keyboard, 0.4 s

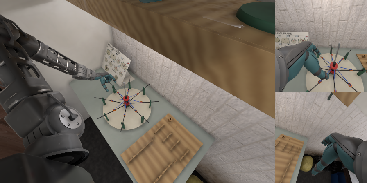R 205 344 -40, 0 100 0, 92 0 40, 96, tips 15 -12 123, 21 106 124, 4 106 125, -13 107 122. L -189 587 531, 44 87 -22, -46 1 -89, 55, tips 15 1 125, 15 -95 125, 7 -44 74, -10 -40 66. Base. Camera 1644, 0 78 63, 100 0 0

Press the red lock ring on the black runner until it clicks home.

L> a1 x1
